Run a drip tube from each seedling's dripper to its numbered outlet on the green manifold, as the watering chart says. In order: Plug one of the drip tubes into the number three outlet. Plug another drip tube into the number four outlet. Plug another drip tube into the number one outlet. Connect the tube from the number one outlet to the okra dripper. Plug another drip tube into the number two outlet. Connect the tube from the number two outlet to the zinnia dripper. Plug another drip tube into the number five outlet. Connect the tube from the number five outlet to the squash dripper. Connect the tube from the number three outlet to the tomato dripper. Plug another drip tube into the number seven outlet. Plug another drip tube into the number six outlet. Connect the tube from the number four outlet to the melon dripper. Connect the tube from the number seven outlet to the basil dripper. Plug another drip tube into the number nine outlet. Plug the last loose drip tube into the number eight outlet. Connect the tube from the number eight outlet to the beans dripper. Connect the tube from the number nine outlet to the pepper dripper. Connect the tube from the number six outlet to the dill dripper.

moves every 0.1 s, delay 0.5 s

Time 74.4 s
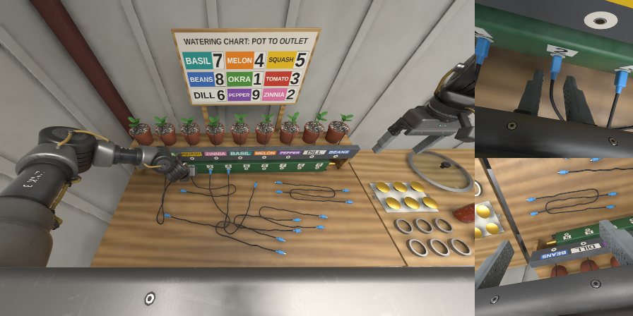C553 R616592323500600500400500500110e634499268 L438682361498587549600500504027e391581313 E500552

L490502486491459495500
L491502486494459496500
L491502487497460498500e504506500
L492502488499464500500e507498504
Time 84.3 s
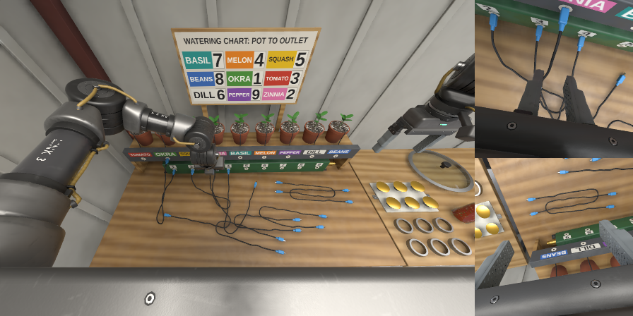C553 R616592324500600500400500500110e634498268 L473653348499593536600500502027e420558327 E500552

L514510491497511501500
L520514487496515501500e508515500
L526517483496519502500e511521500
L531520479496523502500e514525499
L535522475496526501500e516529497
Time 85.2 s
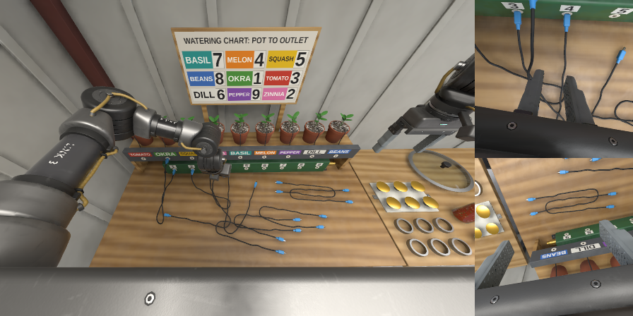C553 R616592324500600500400500500110e634498268 L482659342505595531598502479027e425564327 E500552

L546518460498533496500e520536487
L546515458499533494500e519535485
L545512459500532493500e519533484
L542510460501531492500e518531483
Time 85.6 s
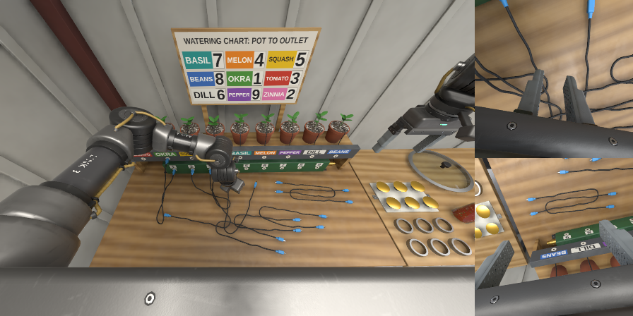C553 R616592324500600500400500500110e634498268 L499668330515597520580500440027e433577325 E500552

L540507461502529492500e517529482
L537505464502526492500e516526482
L532503468502522492500e514522484
L528501472502519492500e512519485
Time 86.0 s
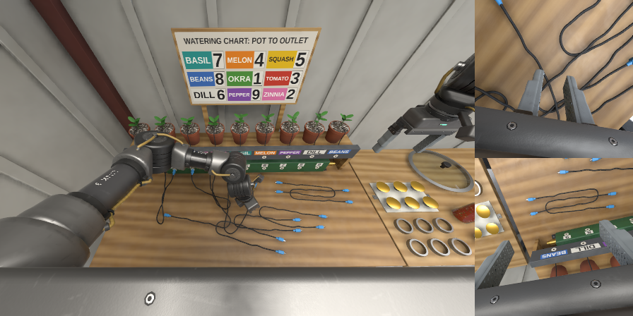C553 R616592324500600500400500500110e634498268 L519676313527596507542494410027e442592320 E500552

L523499476502516493500e510515487
L518499481502512494500e508512489
L513499487502509496500e505509492
L508500492501505497500
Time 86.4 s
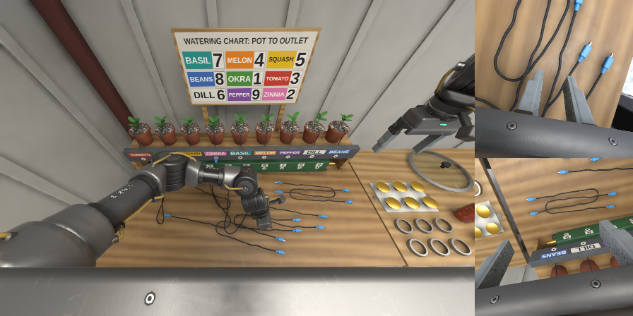C553 R616592324500600500400500500110e634498268 L536680297538592495500494400027e450604313 E500552

hold
hold
L499500501500500500500
hold
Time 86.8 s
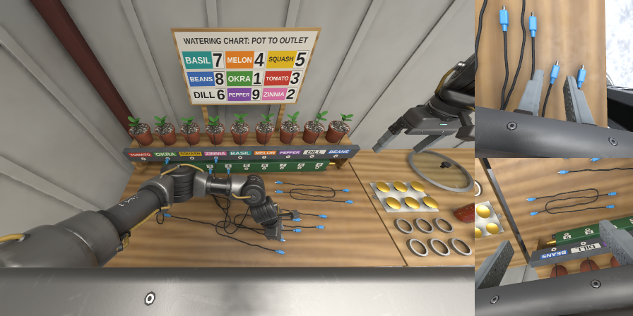C553 R616592324500600500400500500110e634498268 L545680287544589488478498403027e455611307 E500552

hold
L500503500500501500500
L499509500
L499517500500501500500
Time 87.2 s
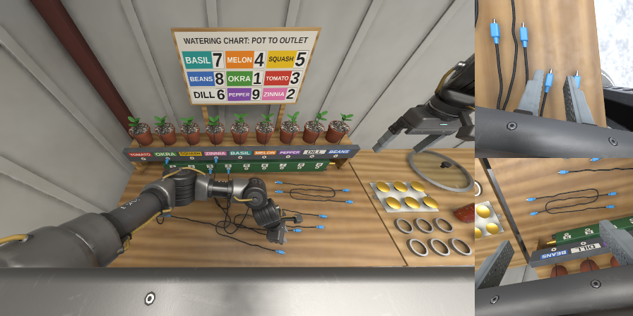C553 R616592324500600500400500500110e634498268 L549680284547587486472500404027e455613306 E500552

L499524500500501500500
L500528499
L500528499
L500523500
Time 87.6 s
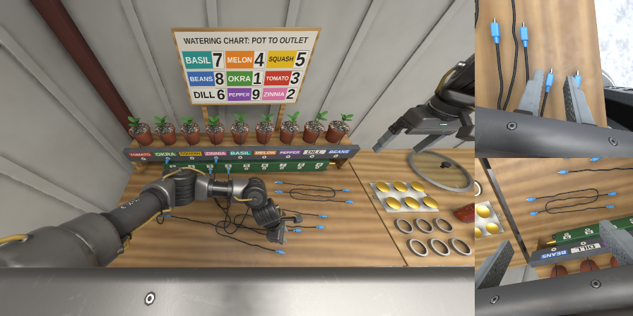C553 R616592324500600500400500500110e634498268 L548680284547587486471500404027e456613306 E500552

L500515500500500500473
L499508500
hold
hold
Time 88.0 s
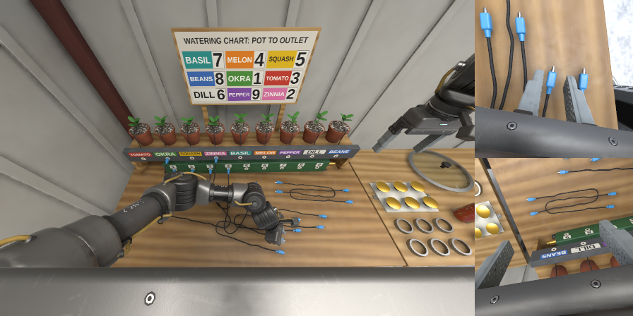C553 R616592324500600500400500500110e634498268 L548690284546587485470500405027e456616303 E500552

hold
L501493500
L501485500
L500475500
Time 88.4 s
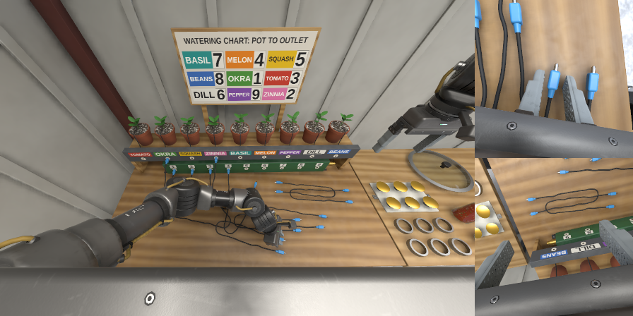C553 R616592324500600500400500500110e634498268 L548697285546588485470500405018e456619300 E500552

L499468501
L497468505500496500500
L495472512500491500500
L491481521500485500500
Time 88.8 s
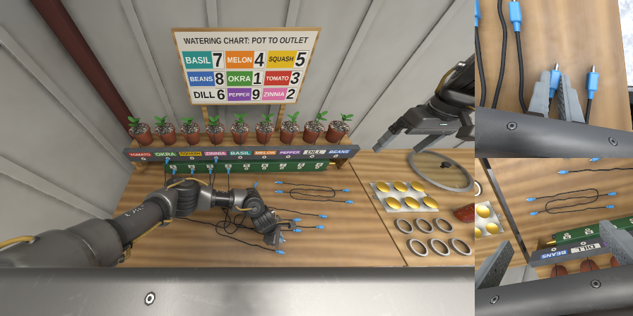C553 R616592324500600500400500500110e634498268 L548696284546587485470500405012e456618300 E500552

L487491531500478500500
L483498542500470500500e476508498
L479500551500464500500
L475501555500460500500
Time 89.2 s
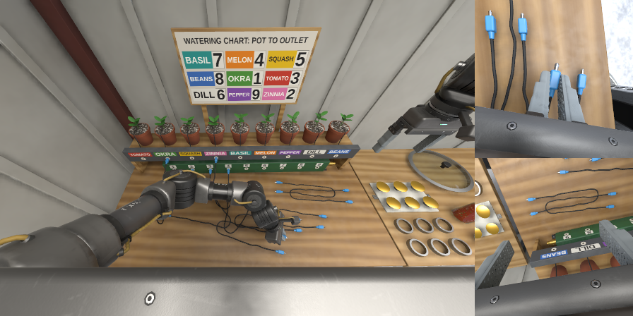C553 R616592324500600500400500500110e634498268 L548686285546587486470500404012e455614305 E500552

L474501556501459500500
L473501557501458500500
L473500556501458501500
L472500556500459501500
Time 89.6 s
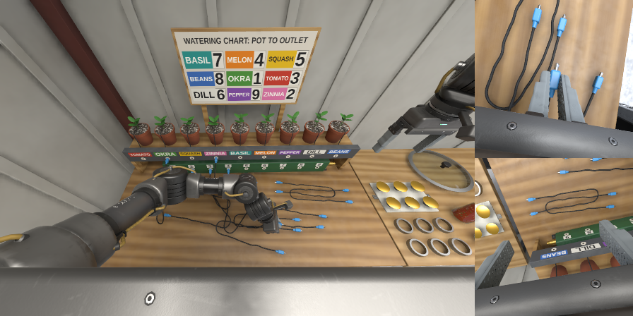C553 R616592324500600500400500500110e634498268 L543679298548587501503500400012e447614306 E500552

L472500554500459500500
L473500551501461500500e512504495
L476500544501465501500
L480500535500472501500
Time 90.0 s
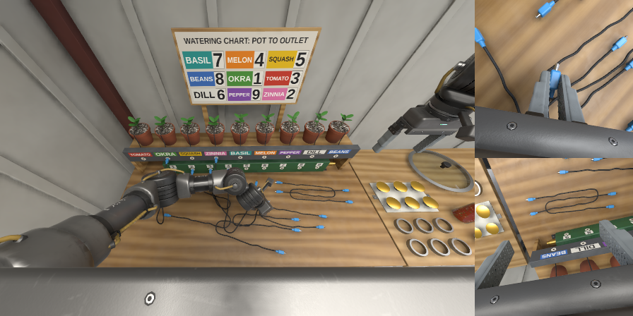C553 R616592324500600500400500500110e634498268 L532679322540587528559499419012e440616305 E500552

L485500528501479500500
L491503521501487500500
L495508516500493500500
L499513512500497500500
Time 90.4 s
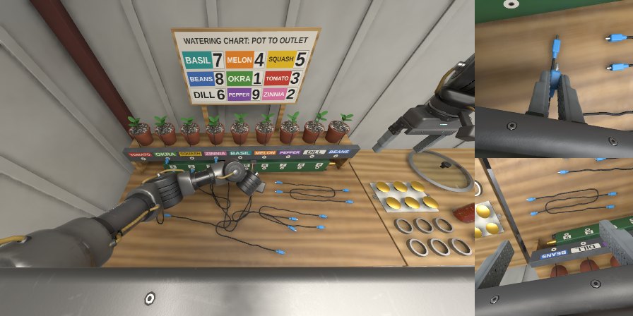C553 R616592324500600500400500500110e634498268 L520679345516588545594499467012e443618304 E500552

L500516512
L500513510
L500510508
L500506504
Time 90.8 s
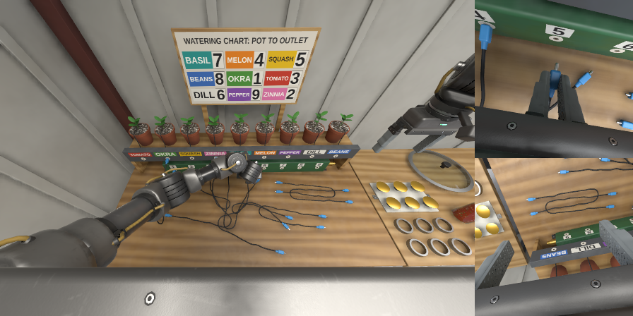C553 R616592324500600500400500500110e634498268 L513680357501587548600500498012e448617304 E500552

hold
L500500500
hold
hold
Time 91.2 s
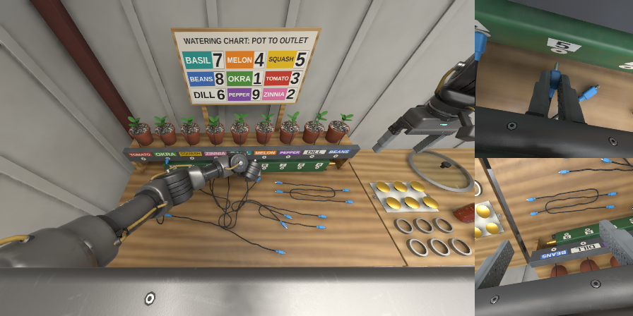C553 R616592324500600500400500500110e634498268 L513686363499588548600500502012e451614306 E500552

L500500502
L500500504
L499500507
L499500510
L499500512
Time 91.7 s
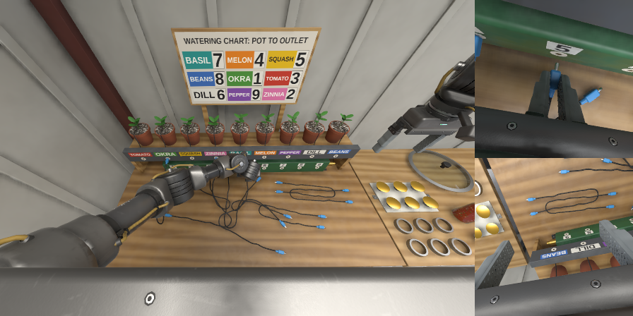C553 R616592324500600500400500500110e634498268 L513688364499587548600500502012e451614306 E500552

L499500513
L499498517
L500498519
L500498521
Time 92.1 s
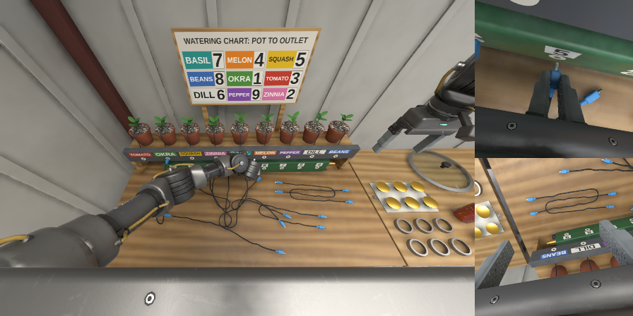C553 R616592324500600500400500500110e634498268 L513688365499588548600500502012e452613306 E500552

L500498519
L499499520
hold
hold
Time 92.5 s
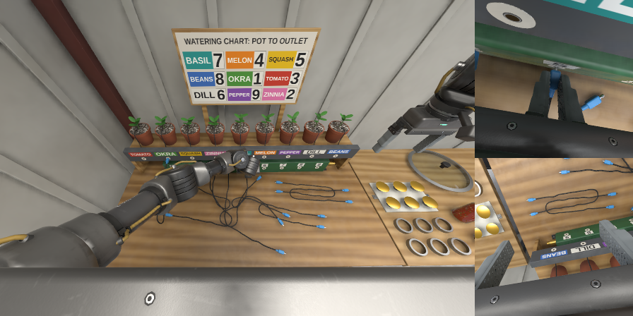C553 R616592324500600500400500500110e634499269 L513688370499589546600500502012e456611308 E500552

L500499514
L500499509
L500499503
L500498498
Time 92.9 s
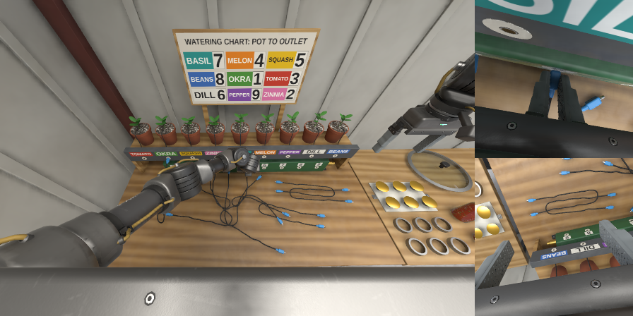C552 R616591324500600501400500500110e634499270 L513688372499590544600501502012e458609310 E500552

L500498498
L500498498
hold
hold
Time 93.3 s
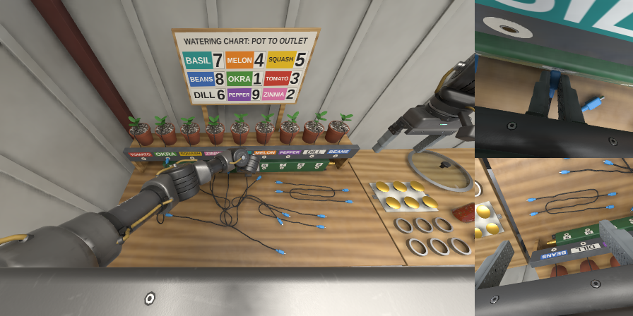C553 R616592324500600500400500500110e634498268 L512688370499589546600500502012e456610308 E500552

L500499499500500500500
hold
hold
hold
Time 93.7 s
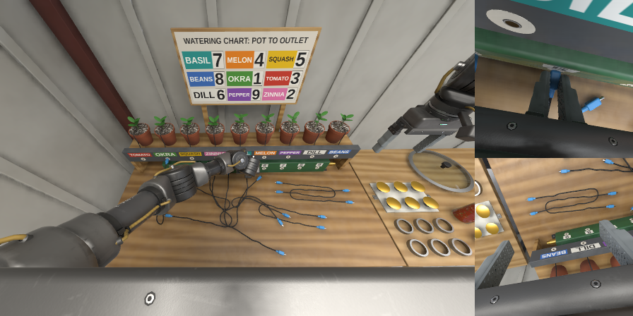C553 R616592323500600500400500500110e634498267 L512688369499588548600500502012e454611307 E500552

L500500500
hold
hold
hold
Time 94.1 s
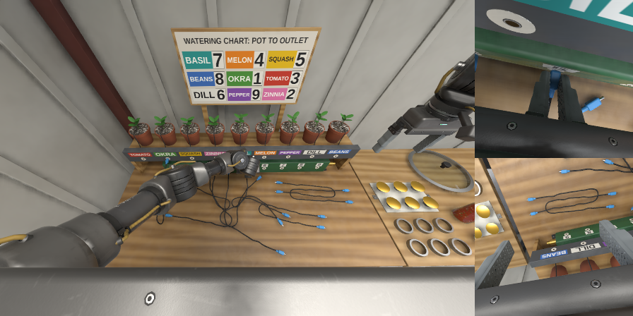C553 R616592324500600500400500500110e634498267 L512688369499588548600500502012e454611307 E500552

L500500500500500500515
hold
hold
hold
hold
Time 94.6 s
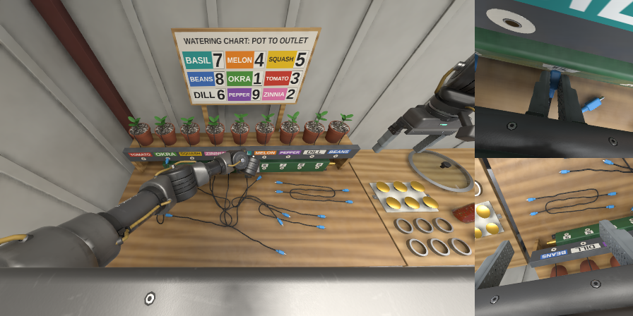C553 R616592324500600500400500500110e634498268 L512688370499588548600500502012e454611307 E500552

L500496496
L500490489
L501485482
L501481476500502500500
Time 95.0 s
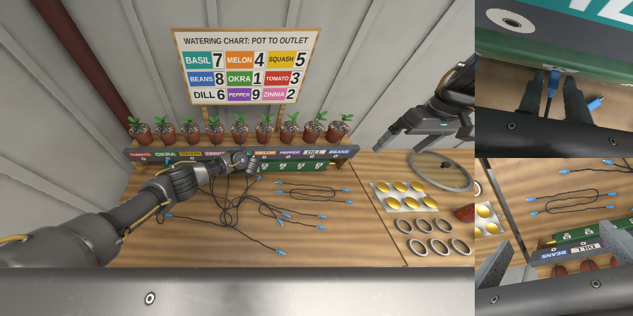C553 R616592324500600500400500500110e634498268 L513688370499588548600500502027e454611307 E500552

L504481471500507500500
L508485466499513501500
L514492460498520501500
L519497454498527501500
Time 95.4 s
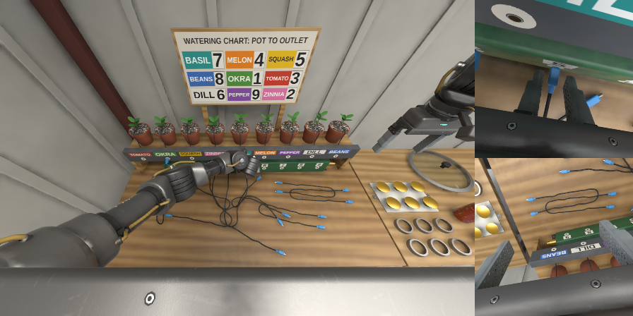C553 R616592324500600500400500500110e634498267 L513686367499588548600500502027e452612307 E500552

L522501447497533501500
L525501441497538501500
L526501437497541502500e497504497
L526502434497542502500
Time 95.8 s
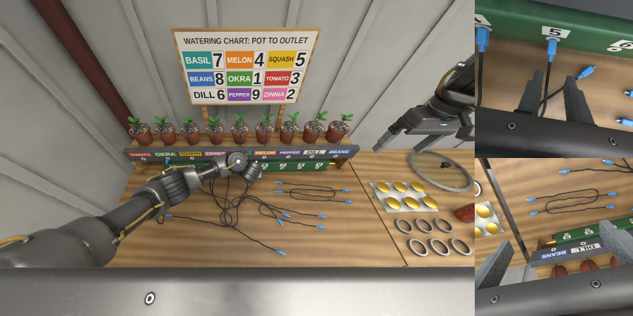C553 R616592324500600500400500500110e634498268 L514679357503588548600500495027e447616304 E500552

L526502433497542502500
L525501434498541503500
L524501434498541503500
L523501434498541503500
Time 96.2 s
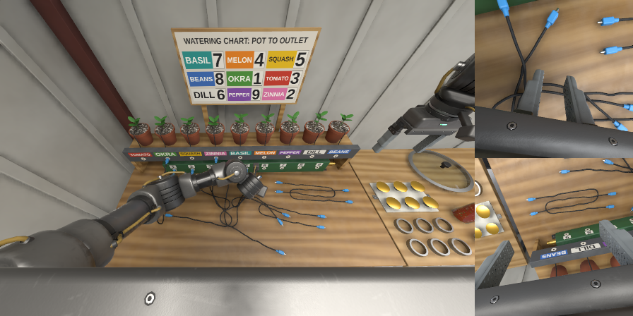C553 R616592324500600500400500500110e634498268 L524678334523589539585500448027e443619302 E500552

L521501439499539503500e531497494
L518501448499533503500
L514504458499526502500
L509509470500519501500
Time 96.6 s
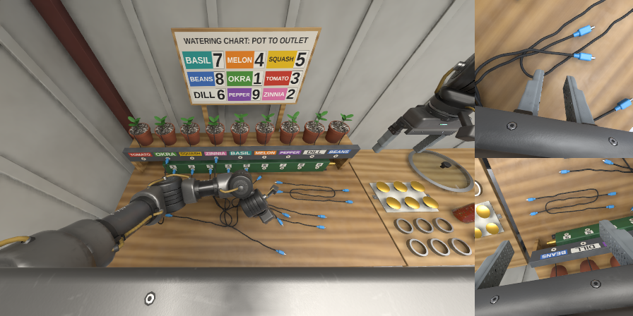C553 R616592324500600500400500500110e634498268 L535678306537591518541501409027e446619302 E500552

L505515482500512501500
L502519491
L500518497500502500500
L499514499
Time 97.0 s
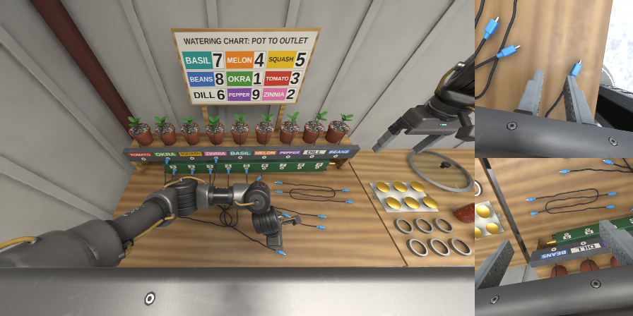C553 R616592324500600500400500500110e634498268 L543679281537593495487500401027e459618300 E500552

L500509500
hold
hold
L500500500
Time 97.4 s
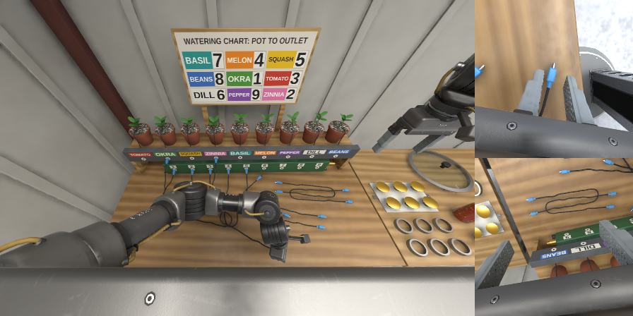C553 R616592324500600500400500500110e634499268 L546683272534593489468500405027e464619297 E500552

L500504500
L499509500500501500500
L499514500
L500517500500501500500
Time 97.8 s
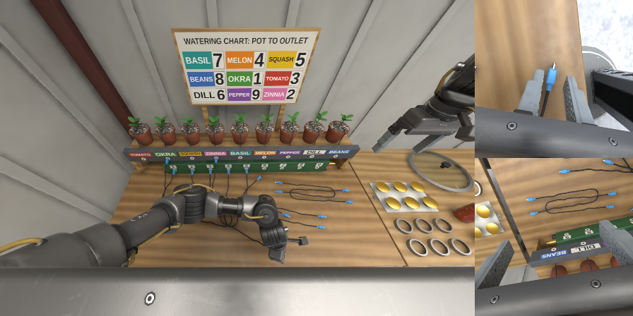C553 R616592324500600500400500500110e634499268 L546689272534593488467500406027e463621295 E500552

L500516500
L500511500500500499473
L500506500
L499502500500500500500
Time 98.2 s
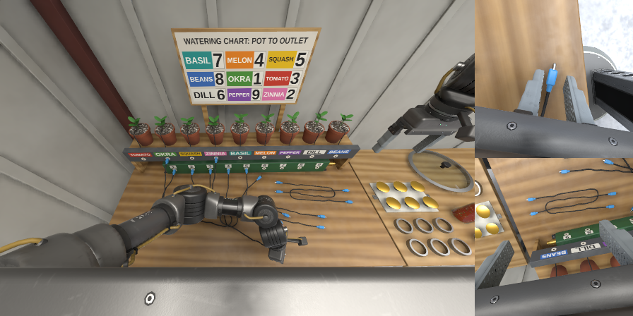C553 R616592324500600500400500500110e634499268 L546691272533594488466500406027e463621295 E500552

hold
hold
hold
L500499500
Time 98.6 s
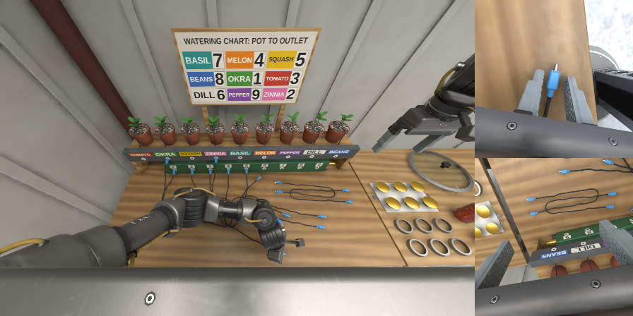C553 R616592324500600500400500500110e634499268 L546697272534593488466500406027e462623293 E500552

L500493500
L500485500
L500478500
L500474500e502494506
L499478501e501496505
